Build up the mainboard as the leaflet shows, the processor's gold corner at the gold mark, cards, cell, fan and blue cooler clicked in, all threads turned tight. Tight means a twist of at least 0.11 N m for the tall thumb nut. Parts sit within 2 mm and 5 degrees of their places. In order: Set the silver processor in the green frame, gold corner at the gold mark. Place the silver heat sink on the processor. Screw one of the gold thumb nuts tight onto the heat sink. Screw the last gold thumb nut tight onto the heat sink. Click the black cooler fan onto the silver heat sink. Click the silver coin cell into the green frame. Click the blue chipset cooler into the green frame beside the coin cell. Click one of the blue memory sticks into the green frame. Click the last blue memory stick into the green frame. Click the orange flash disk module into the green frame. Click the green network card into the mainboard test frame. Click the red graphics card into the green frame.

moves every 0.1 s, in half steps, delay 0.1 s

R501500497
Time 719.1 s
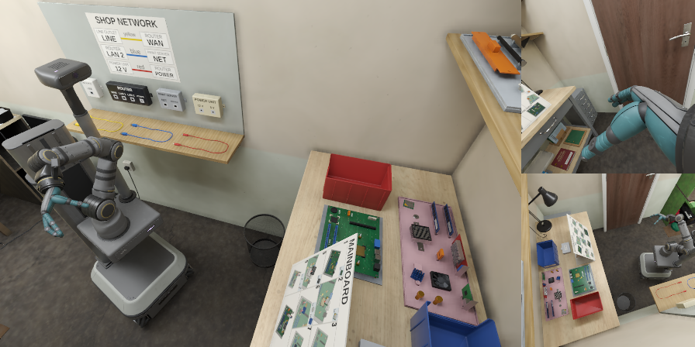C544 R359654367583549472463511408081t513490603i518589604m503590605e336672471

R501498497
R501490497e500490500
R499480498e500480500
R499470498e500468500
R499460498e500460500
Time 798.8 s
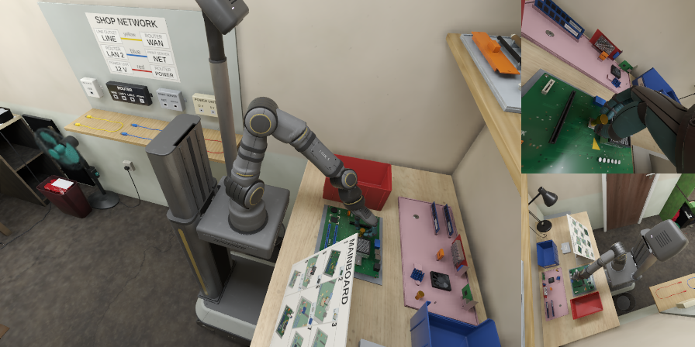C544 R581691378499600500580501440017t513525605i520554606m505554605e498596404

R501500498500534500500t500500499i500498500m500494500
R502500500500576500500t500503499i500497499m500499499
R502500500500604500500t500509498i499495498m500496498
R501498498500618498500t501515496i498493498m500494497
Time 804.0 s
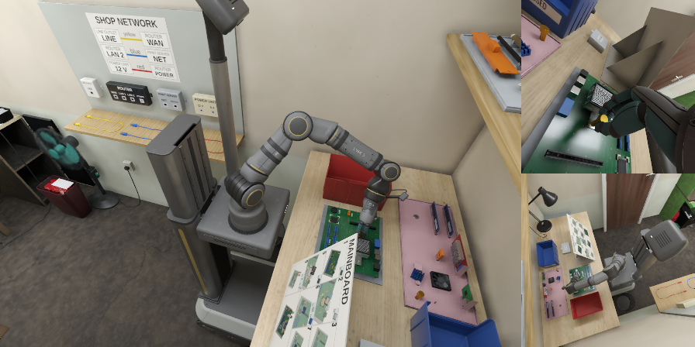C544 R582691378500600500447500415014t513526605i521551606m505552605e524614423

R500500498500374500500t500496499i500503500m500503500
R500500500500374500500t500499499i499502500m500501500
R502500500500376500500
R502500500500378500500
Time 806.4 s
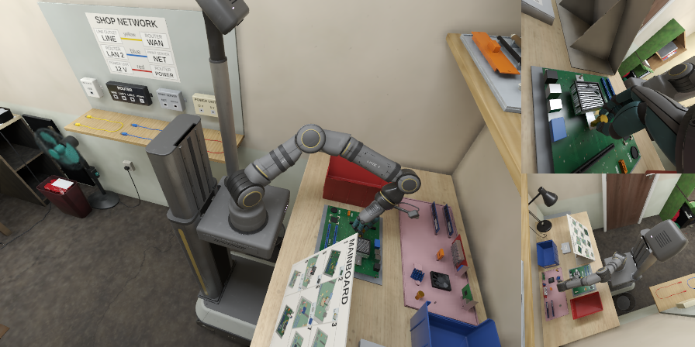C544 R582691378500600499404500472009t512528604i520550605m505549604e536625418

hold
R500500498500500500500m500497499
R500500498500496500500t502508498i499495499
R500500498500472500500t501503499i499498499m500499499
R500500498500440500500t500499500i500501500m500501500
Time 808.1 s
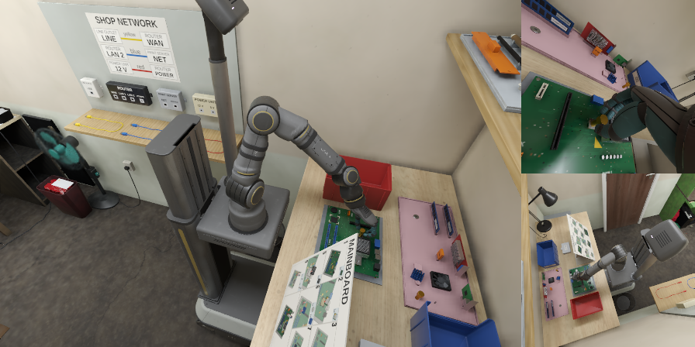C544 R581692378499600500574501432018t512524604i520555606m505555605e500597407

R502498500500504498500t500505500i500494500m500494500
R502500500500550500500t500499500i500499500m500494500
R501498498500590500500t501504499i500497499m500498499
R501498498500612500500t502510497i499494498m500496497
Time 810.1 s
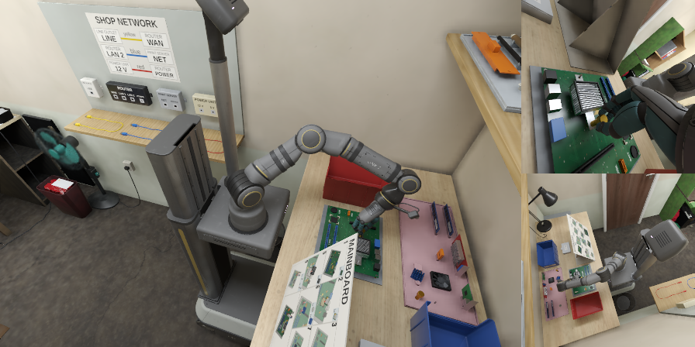C544 R582691378500600500404500472009t512528605i521549606m505549605e536625417

R500500498500474500500t502505499i500497499m500498499
R500498498500442500500t500499500i501500500m500501500
R500498498500408500500t500499500i500501500m500501500
R500500498500388500500t500498500i500502500m500502500
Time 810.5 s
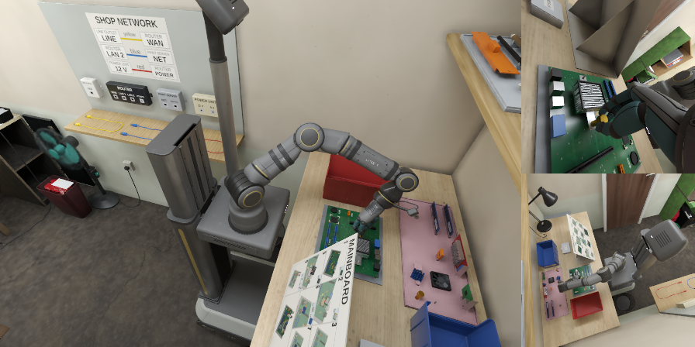C544 R582691378500600500409500458011t512527605i521550606m505550605e534623419

R500498498500376500500t500498500i500502500m500503500e419436530
R500498498500374500500t500496500i500504500m500505500
R500498500500372500500i500504500m500503500
R500500500500372500500t500499500
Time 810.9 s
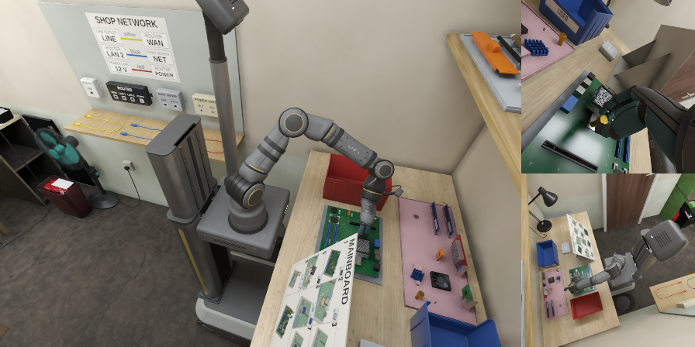C544 R581691378500600500463500407017t512524605i521553606m505553605e520612424

R502500500500372500500i499501500
R501500498500376500500t501504500i499496500m501499500
R500500500500406500500t501507500i499493500m501495500
R500500500500446498500i500493499
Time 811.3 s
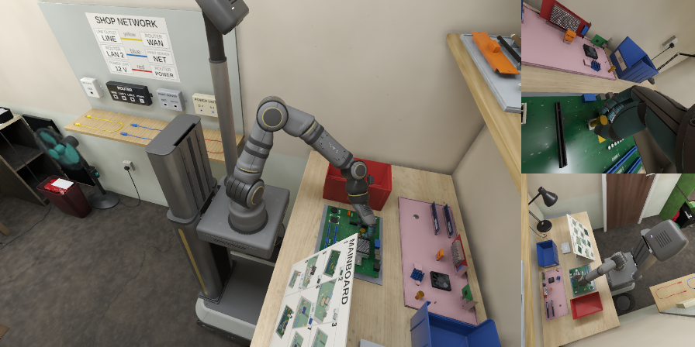C544 R582691378499600500543500410019t512523605i520555606m505555605e505600415

R501500498500504498500t500506499i500493499m500495500
R501500498502550500500t500503499i500497499m500499500
R501500498502590500500t501510497i499495498m500497498
R501500498500614500500t502516495i498493498m499495497
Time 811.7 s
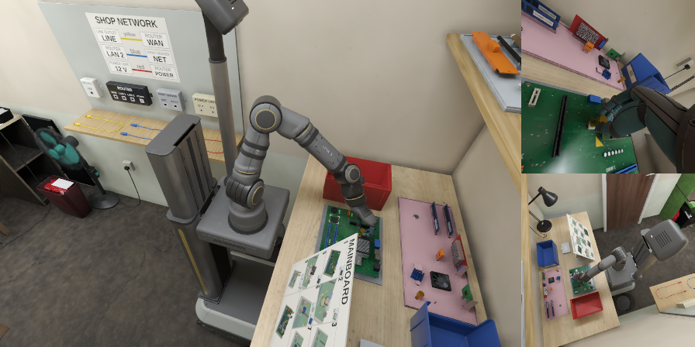C544 R581691378500600500552500415012t512526605i521549606m506551606e503599413

R500500500500624500500t504519493i498492497m499493496
R500500500500628500500m499494497
R500500498500628500500t506517494
R500500498500630500500t507515495m500494498
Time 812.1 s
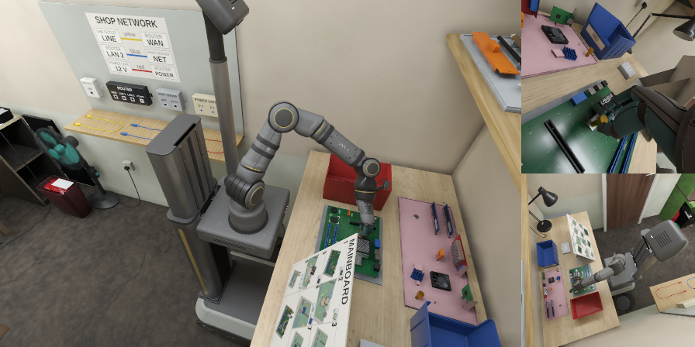C544 R582691378500600500480500402009t509528604i521549605m505550605e517609424

R500500498502630500500t508516494
R498500499502626500500m500493497
R498500499502594501500
R498500499500556502500t510515495i497492497
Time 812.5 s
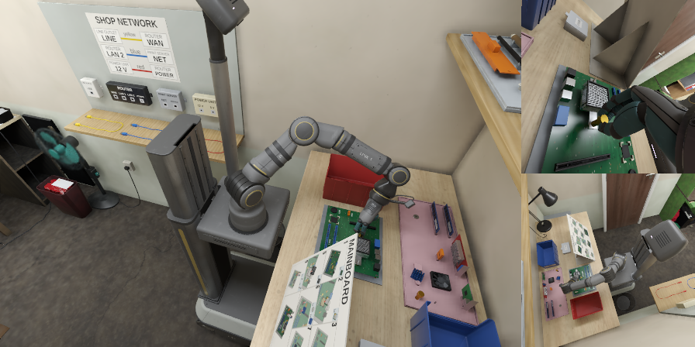C544 R582691378501600500414500449008t508529604i521548605m505551605e533622421

R498498499500524500500
hold
Rt513515495
hold
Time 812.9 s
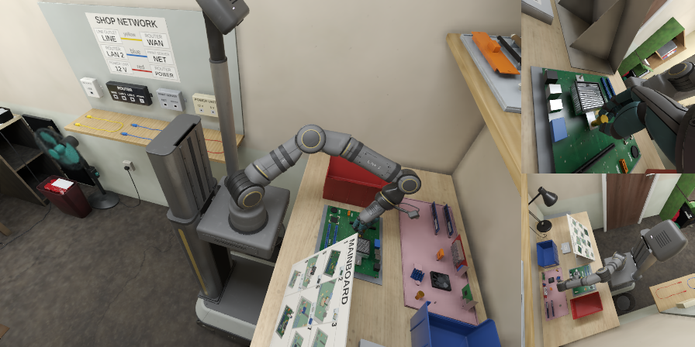C544 R582691378500600499404500472007t507530603i521548605m505551605e536625418

hold
R498498500502468500500t509509497i498495498m500495498
R498498499502434500500t501502500i500499500m500499500
R498498499500402500500t500499500i500501500m500501500
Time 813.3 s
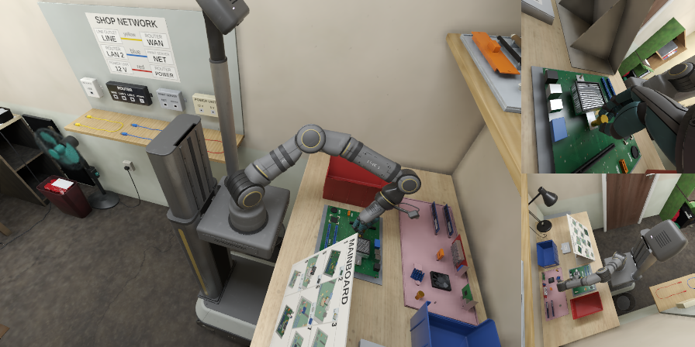C544 R582691378500600499404500471007t507530604i521548605m505551605e536625418

R500498498500384500500t499499500i500501500m500502500
R500498500500376500500t500499500i500502500m500503500
R500498498500374500500t500499500i500502500m500503500
R500500498498374500500t500497499i500504499m500503500
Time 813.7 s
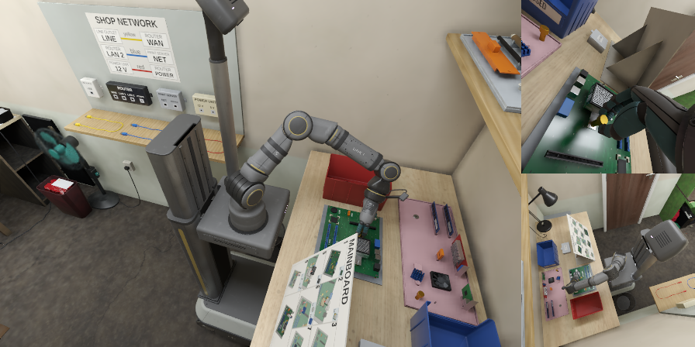C544 R582691378500600501447501415013t507527604i521551606m505552605e524615424

R500500498498374500500i500503499m500501500
R500500500500374500500i500502500
R502500500500376500500t502499500i500502500
R502500500500378500500t504499501i499501500m500501500
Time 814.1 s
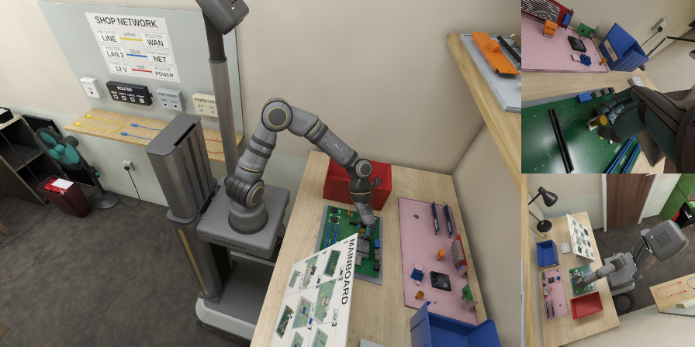C544 R581691378500600500525500403018t507524603i521554605m505555605e508602419

R500502500502384500500t504499501
R500500498502414500500t503500501
R501498498500450498500
R504498499491472504500t501500500
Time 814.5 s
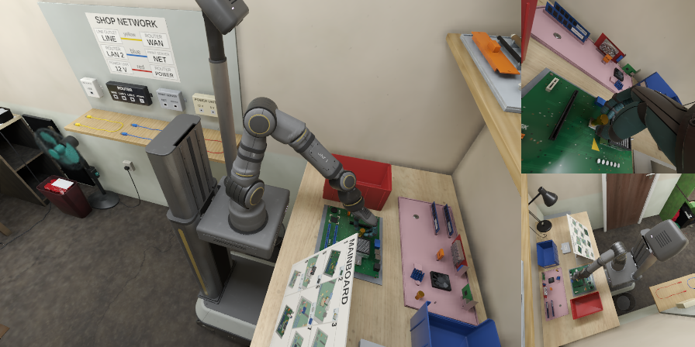C544 R581692378499600500580501440020t511523604i520555605m505555605e498596404

R504502501482478509500t501500500
R502502501474478512500
R503502503472478513500
R501500504472478511500
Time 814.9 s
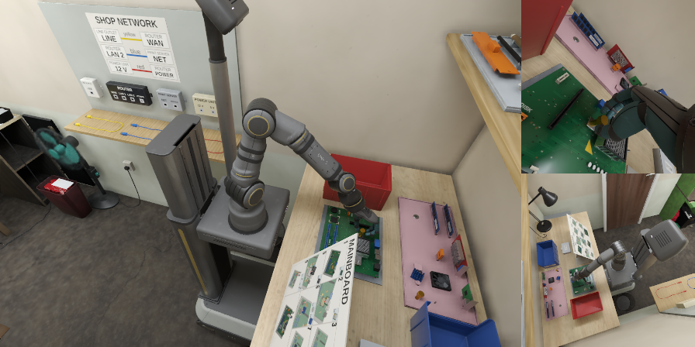C544 R582692378496599490592500460020t512523604i520555605m505556605e498596404

R501500504471478509500
R501500504469476510500
R501502504471478507500
R500502502481484505500
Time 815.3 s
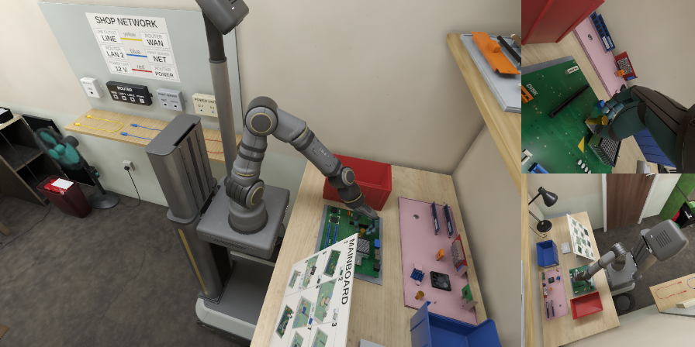C544 R582692378492596473596500472020t512523604i520555605m505556605e499597407

R500500500490492502500
hold
Rt500502500i500499500m500498500
Rt500505500i500496500m500496500
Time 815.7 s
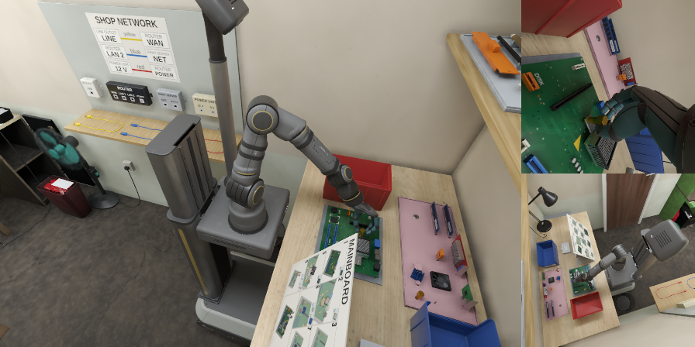C544 R582692379492592462598500481020t512523604i520555605m505556605e500597410

Rm500496500
Rt500499500i500496500m500496500
Rt500499500i500496500m500496500
Ri500496500m500495500
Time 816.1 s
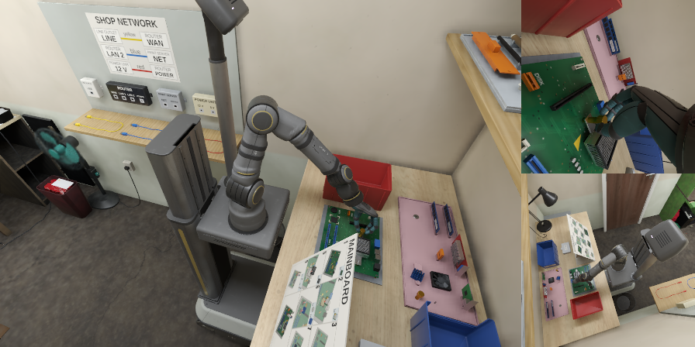C544 R582692379492592461598500481014t512525605i520552605m505551605e500597409

Ri500495500m500501500
Rt501510497i499497499m500497498
Rt502520493i498493497m500492496
Rt502522492i498492496m499490495
R501500498500502500500t502518494m499492496
R501500498500516500500
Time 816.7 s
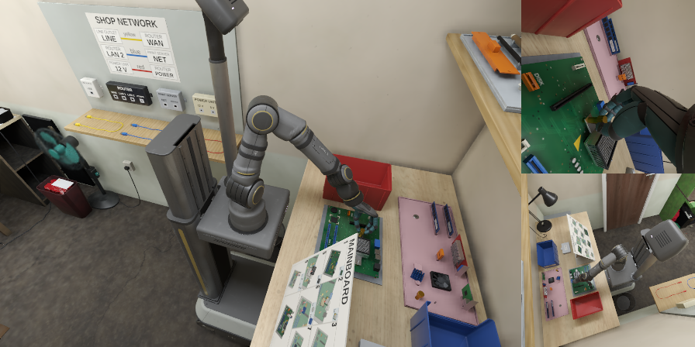C544 R582692379492592462598500481010t513527604i520549605m505549605e500597410

R503500497500530500500
R503500497500540500500
R503500497500544500500t502519493m500492496
R503500497500546500500t504522492i498492497m500490496e527518535
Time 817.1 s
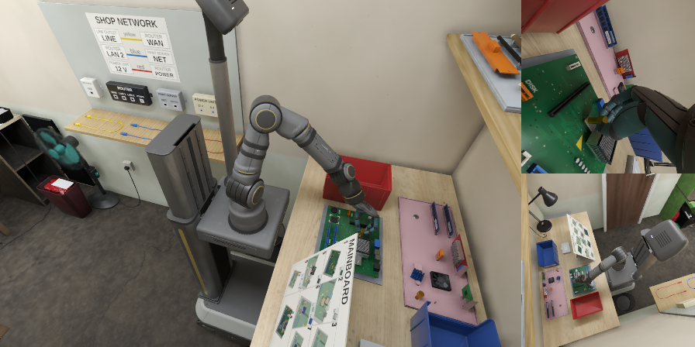C544 R582692379488592463595500469010t512527604i520548605m505549605e502599413

R503500497500546500500t505523491i498491497m500489495
R503500497500544500500t506525489i498490496m500488494
R501498496500544500500
R501498496500546500500t508525489
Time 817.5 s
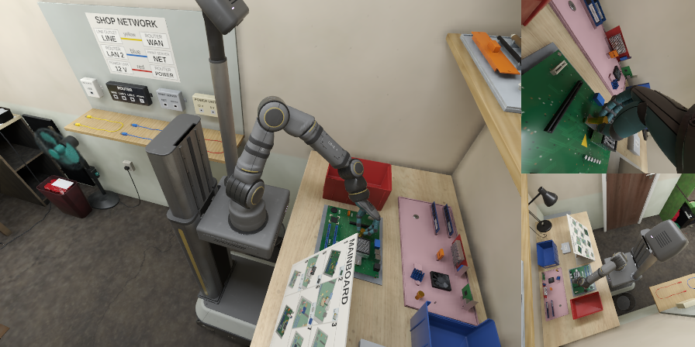C544 R582692378477592468580500440009t509527604i520547604m506549605e508602418

R501500496500546500500t509525489
R501500496500546500500
R501498496500544500500
R501498496502546500500t512525489i498493497m497486493
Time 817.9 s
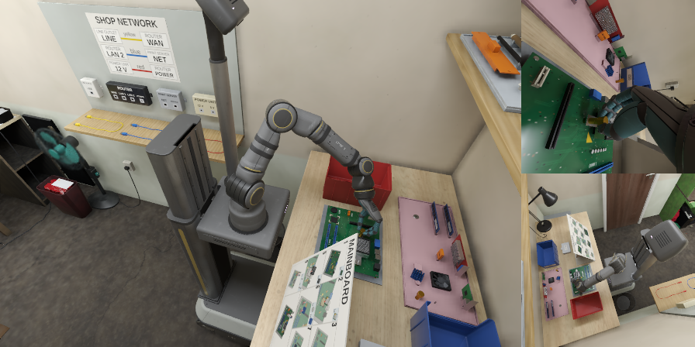C544 R582692378469592476560499420008t507527604i520546604m507550605e514606422

R499498496502546500500
R499498496500546502500
R499498496500544502500
R499498494500546500500t513525489
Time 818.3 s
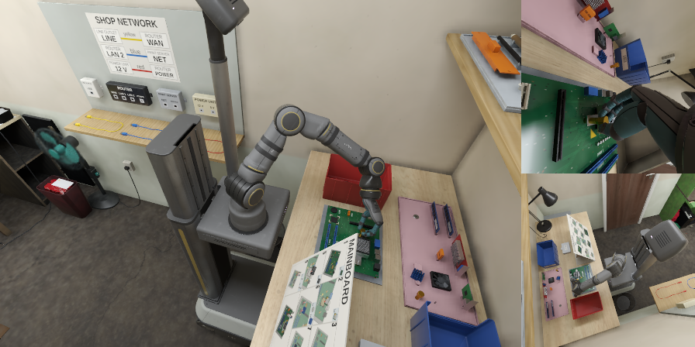C544 R582692378464592487534500406007t507528603i520546604m504550605e520611424

R499498494500544500500
R499498496500532500500
Rt515525488
hold
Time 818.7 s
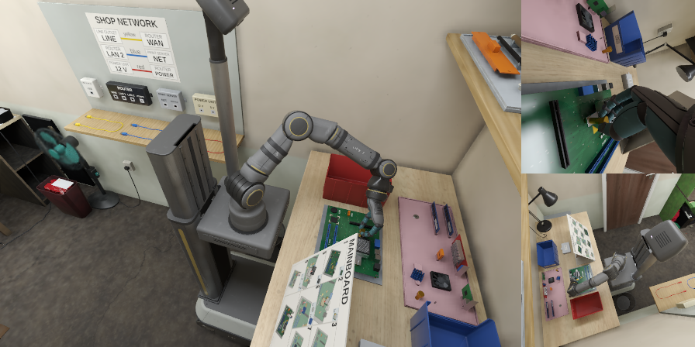C544 R583692378461592497509500400007t509528604i520545603m504550605e526616423

Rt512524489
Rt507524490i497491497m500483492
Rt499513495i498493498m500486494
Rt497501500i500497499m501496498
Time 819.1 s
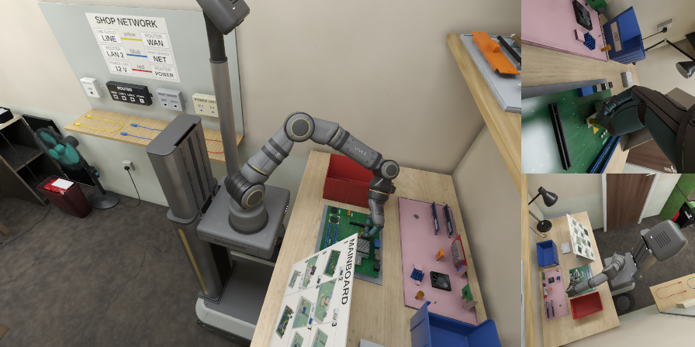C544 R583692378461592497507500400000t522539600i520545604m503549605e527616423

Rt497493502i501499499m501504501
Rt497492502i500500499m501504501
Rt496492502i500500499m501504500
R496500501t496493502i500501499m501504500
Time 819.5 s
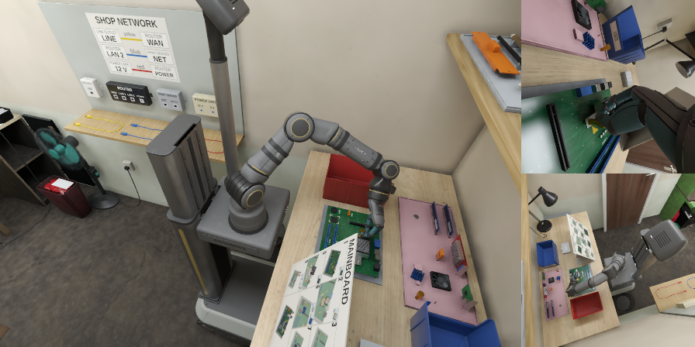C544 R583692378461592498506500400000t523538600i520547604m503551605e527616423

Rt497493502i500502500m500504500
Rt497494501i500502500m500502500
R498498499t497495501
R498484499i500500499
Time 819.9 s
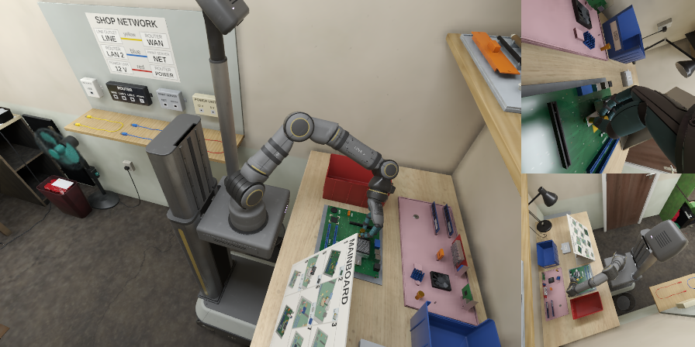C544 R582692378461592498506500400011t520530602i521550604m504555605e526616423

R499470496500500498500t499497500i500503500m500502500
R508470482499500486500t497493501i500509501m501505500
R518478463495500472500t496493501i499510501m501505500
R529490441493500463500t496494501i499506501
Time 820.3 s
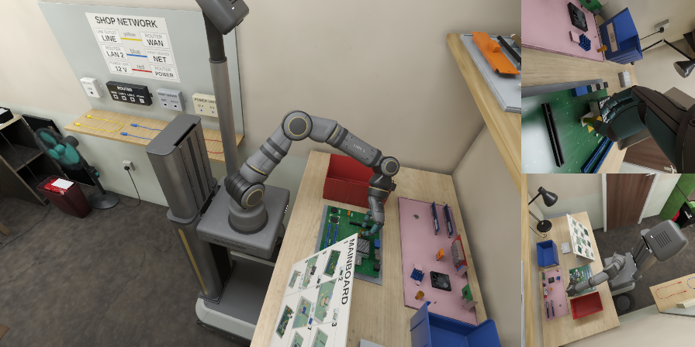C544 R583688377464593497506499400018t518525603i521554604m504557605e525614422

R538498427492500461500t497496501
R546504411493502465500t498498501m501501500
R554506400495502470500
R559508395496500474500
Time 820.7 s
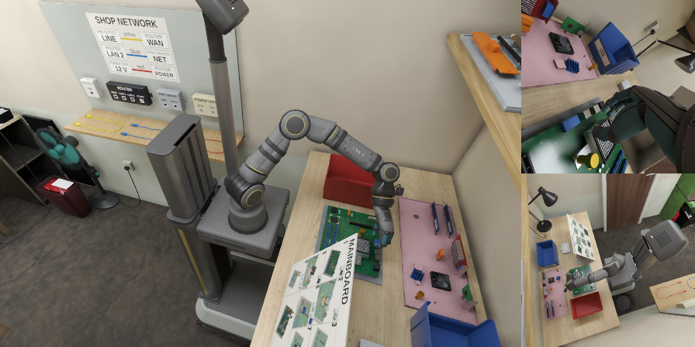C544 R590687365486599493505494400029t514519604i520560605m505561605e524613420

R559508395497500478500t499500500i500501500
R556508400497500480500
R553508405498500484500
R549508414502500489500
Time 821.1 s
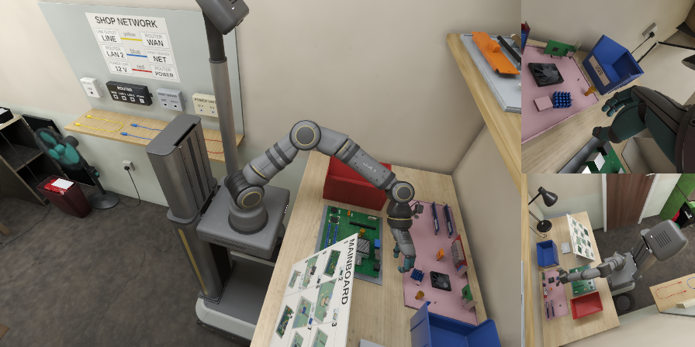C544 R601689346500600491503491400030t513519605i520561605m506561605e533618412

R543508424507500496500
R536510438511500503500
R527514450514500509500
R517518469512500507500
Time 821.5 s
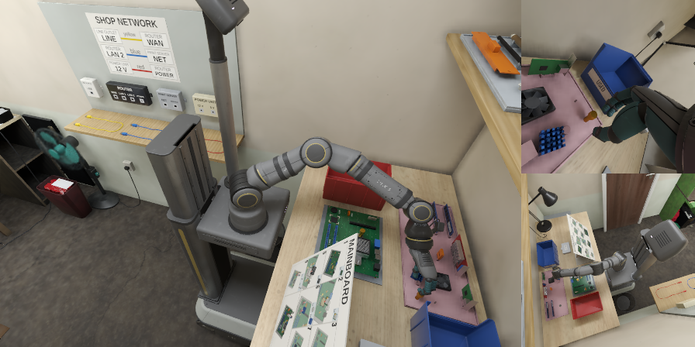C544 R610691332503600495502495400030t513519605i520561605m506561605e540626400

R507520486
hold
hold
hold
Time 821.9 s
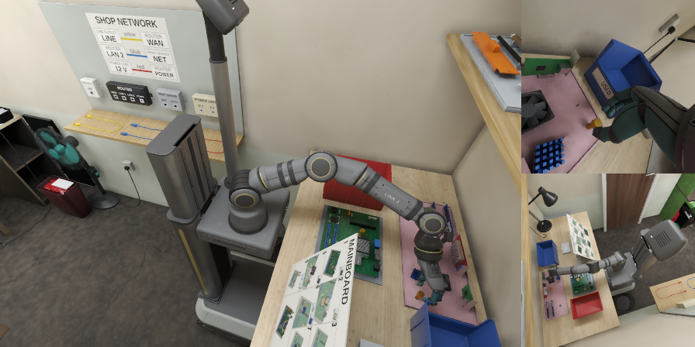C544 R612694328500600500502500400030t513519605i520561605m506561605e542631394

R500500498
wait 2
R498508499
R498516499
R500520498
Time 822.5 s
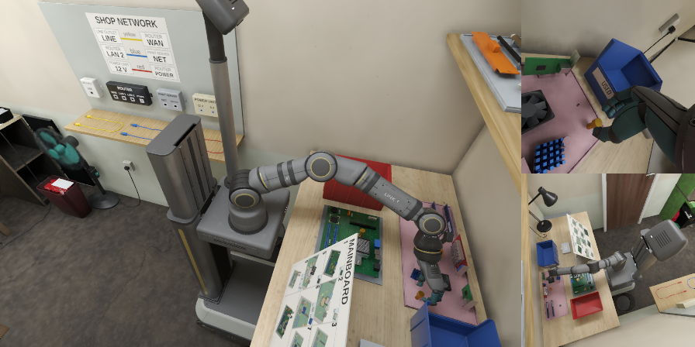C544 R612694328500600500503500400030t513519605i520561605m506561605e542631394

R500518500
R500514500
R500510500
R500506498
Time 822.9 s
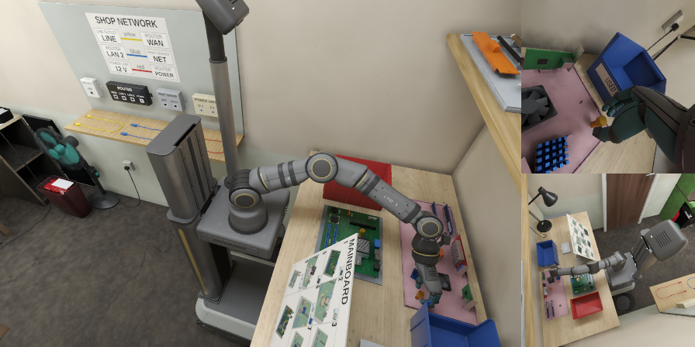C544 R612698328500600500503500400030t513519605i520561605m506561605e543632394

hold
hold
Rt500502500i500499500m500498500
Rt500505500i500496500m500495500
Rt500505500
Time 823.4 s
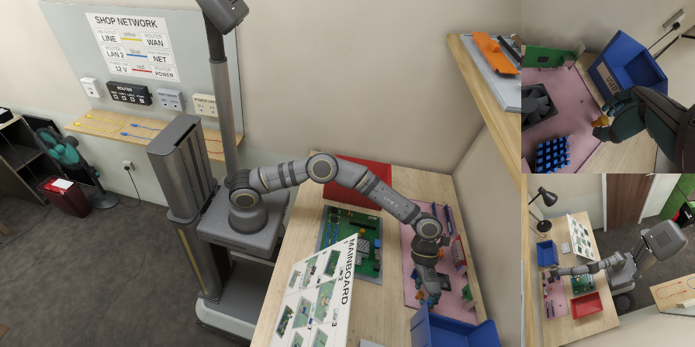C544 R612699328500600500503500400030t513519605i520561605m506561605e543633394

Rt500505500i500496500m500495500
Rt500504500i500496500m500495500
Rt500504500i500496500m500495500
Rt500504500i500496500m500495500
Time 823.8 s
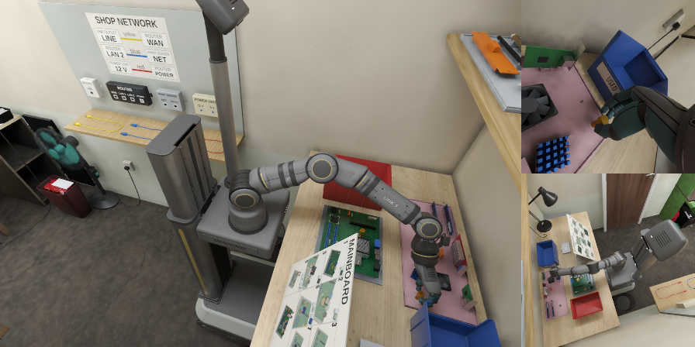C544 R612699328500600500503500400018t513525605i520556605m506554605e543633394

Rt500499500i500496500m500495500
Ri500496500m500499500
Ri500496500
R500500500i500496500
